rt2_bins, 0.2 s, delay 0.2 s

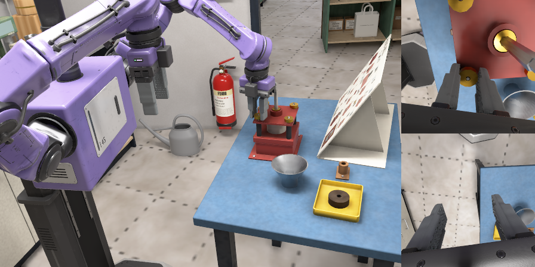R 340 -151 368, 0 0 -100, 0 100 0, 66. L 509 215 143, 0 1 -100, 92 -39 -1, 25. Base. Camera 634 -855 710, -24 83 -50, 97 22 -11

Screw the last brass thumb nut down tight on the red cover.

0 128 128 128 128 128 128 77 128 128 128 127 128 44 255 128 128 128
